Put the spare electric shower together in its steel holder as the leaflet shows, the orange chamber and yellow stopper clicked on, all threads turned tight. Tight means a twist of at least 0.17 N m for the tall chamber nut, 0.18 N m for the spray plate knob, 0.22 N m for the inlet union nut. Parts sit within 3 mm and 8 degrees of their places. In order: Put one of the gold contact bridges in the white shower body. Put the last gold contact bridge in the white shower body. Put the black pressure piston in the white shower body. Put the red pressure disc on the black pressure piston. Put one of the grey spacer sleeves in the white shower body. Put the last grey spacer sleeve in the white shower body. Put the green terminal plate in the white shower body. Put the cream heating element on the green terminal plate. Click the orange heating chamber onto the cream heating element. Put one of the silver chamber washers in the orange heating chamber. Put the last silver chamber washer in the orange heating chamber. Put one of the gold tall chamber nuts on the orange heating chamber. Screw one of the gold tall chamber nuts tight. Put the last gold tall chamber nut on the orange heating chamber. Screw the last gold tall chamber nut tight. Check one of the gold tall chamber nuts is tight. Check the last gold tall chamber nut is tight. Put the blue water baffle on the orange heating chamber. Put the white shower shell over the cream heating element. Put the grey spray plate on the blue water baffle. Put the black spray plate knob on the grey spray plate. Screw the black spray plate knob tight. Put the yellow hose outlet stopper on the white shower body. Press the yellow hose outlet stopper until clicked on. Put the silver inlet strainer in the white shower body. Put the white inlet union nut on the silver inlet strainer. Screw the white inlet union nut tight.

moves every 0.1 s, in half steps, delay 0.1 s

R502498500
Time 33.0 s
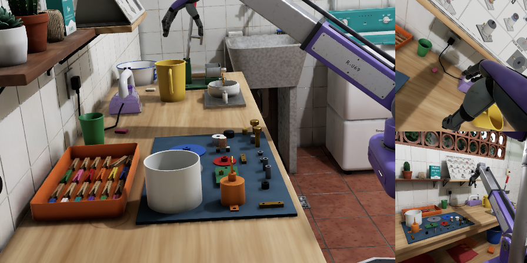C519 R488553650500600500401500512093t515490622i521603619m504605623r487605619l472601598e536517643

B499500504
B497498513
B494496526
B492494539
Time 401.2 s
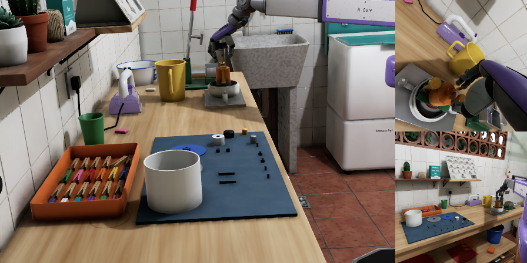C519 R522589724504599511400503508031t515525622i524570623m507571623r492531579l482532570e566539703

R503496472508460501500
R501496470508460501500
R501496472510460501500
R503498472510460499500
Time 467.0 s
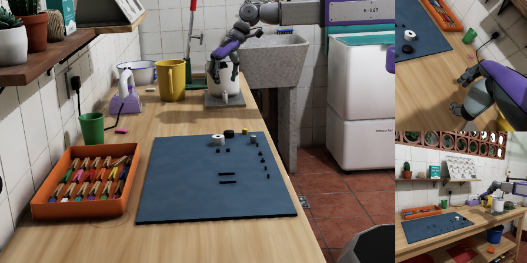C519 R521597655501600500411500454043t515518622i523577623m506576623r491531578l482532570e569546668

R500536385498466500500
R501538383498466500500
R501538383498466500500
R500538385500466500500
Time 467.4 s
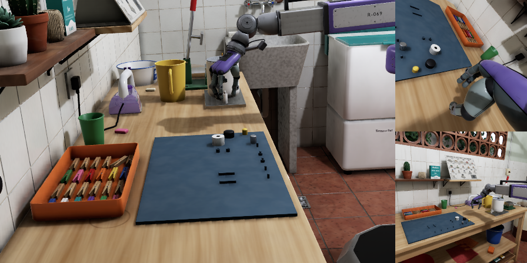C519 R521604632501600500424501435043t515518622i523577623m506576623r491531578l482532570e564552653

R500540389500466500500
R501540396498468502500
R502542406498472502500
R501536432498480500500
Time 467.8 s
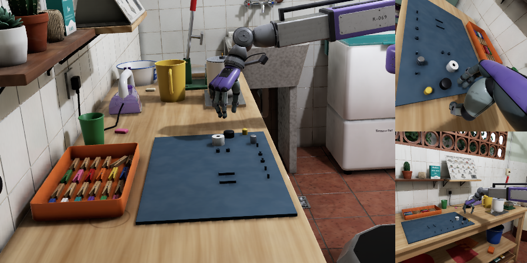C519 R521613611500600501440500420043t515518622i523577623m506576623r491531578l482532570e559559639

R501530458498488500500
R500518482498494500500
hold
hold
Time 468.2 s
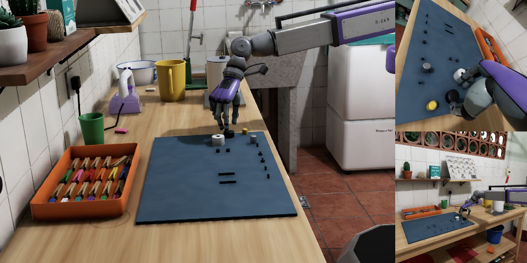C519 R520617606500600500444500417043t515518622i523577623m506576623r491531578l482532570e557563635

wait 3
R500498502
hold
hold
R502498502
hold
hold
R500504500
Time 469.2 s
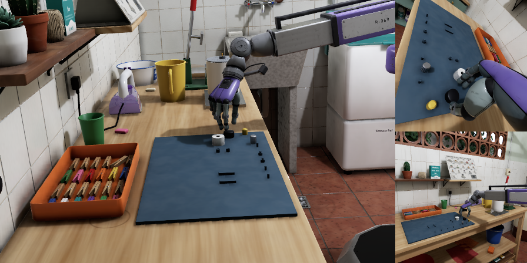C519 R520617606500600500444500417043t515518622i523577623m506576623r491531578l482532570e557563635

R498512500
R498516500
R500516502
R502516502
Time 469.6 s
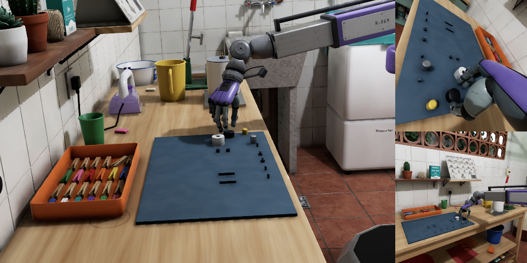C519 R520620606500600500444500417043t515518622i523577623m506576623r491531578l482532570e556565635

R500516502
R500516500
R500514500
R502508500
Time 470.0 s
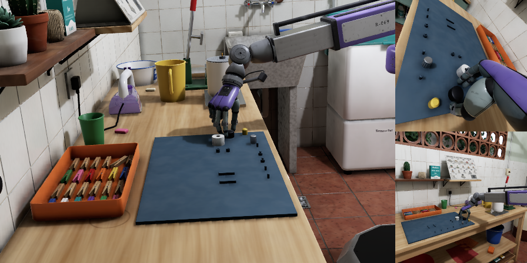C519 R520623606500600500444500417043t515518622i523577623m506576623r491531578l482532570e556568635

hold
hold
Rt500505500i500497500m500497500
Rt500506500i500495500m500495500
Rt500506500
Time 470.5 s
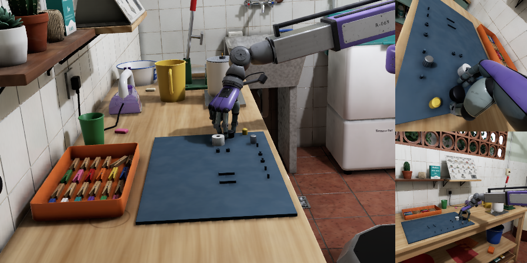C519 R520624606500600500444500417039t515521622i523575623m506575623r491531578l482532570e556569635

Rt500505500i500496500m500495500
Rt500504500i500496500m500496500
Rt500504500i500496500m500495500
Rt500505500i500496500m500495500
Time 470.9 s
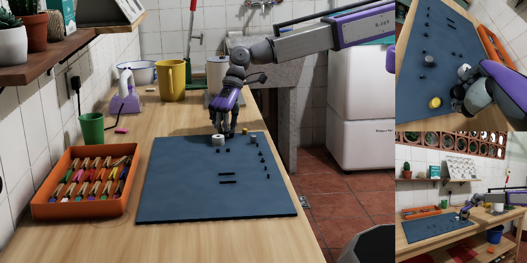C519 R520624606500600500444500417028t515526622i523570623m506569623r491531578l482532570e556569635

Rt500500499i500496500m501500500
Rt500506498i500499500m500498499
Rt501514495i499496499m500494497r500499496l501500497
Rt502522493i499492498m499490496l502499496
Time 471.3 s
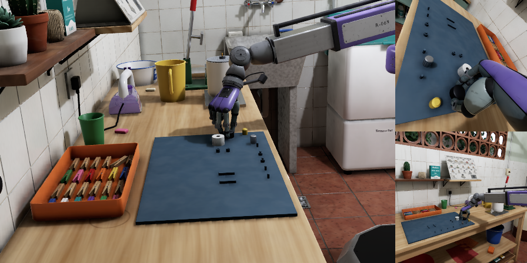C519 R520624606500600500444500417026t515527622i524568623m506568623r491531578l482532570e556569635

Ri499490498m500489496r500499496
Ri499489498r500499496l502500496
Rr500499496l502500496
Rr500499496l501499496
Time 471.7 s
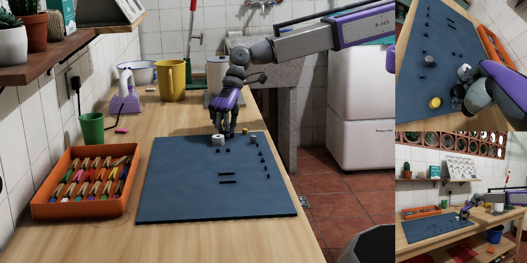C519 R520624606500600500444500417023t515529622i524568623m506567622r492530573l483531564e556569635

Rt502519493r500499496l500499496
hold
R502496502r500499496l501500497
R501482506r500499496
R500464514500502500500
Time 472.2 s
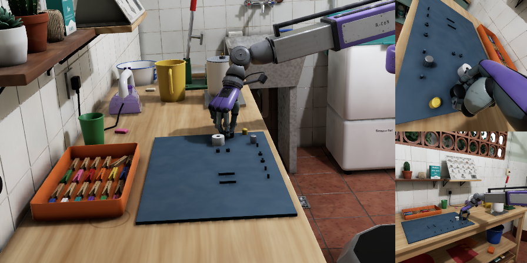C519 R520623606500600500444500417023t515529622i524568623m506567622r492529568l484530559e556569635

R502452540500506500500r500500496l500501499
R501446568500508500500
R502448591498510500500
R501448601498512500500
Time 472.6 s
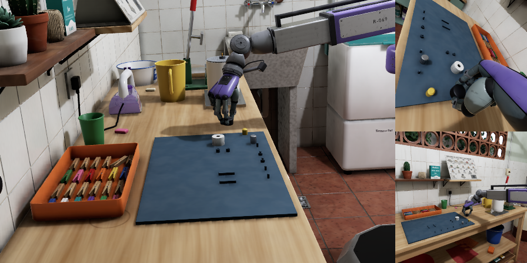C519 R520613618500600499440500420023t515529622i524568623m506567622r492528565l483531557e558560645

R503452605498514500500
R502454607500514500500
R502456607500514500500
R500458609500514500500
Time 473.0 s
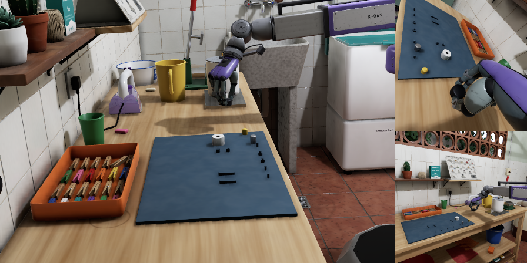C519 R521604638500600498433499426023t515529622i524568623m506567622r492528565l483531557e561553661

R500458609500514500500
R502458609500514500500
R502456607498514500500
R502458607498514500500
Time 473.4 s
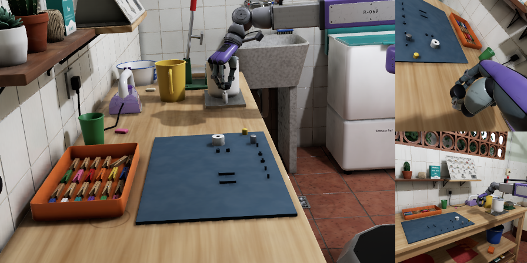C519 R521596660499600497426497433023t515529622i524568623m506567622r492528565l483531557e564546678

R500458609500514500500
R500458609500514500500
R502458607500514498500
R502458607500514498500
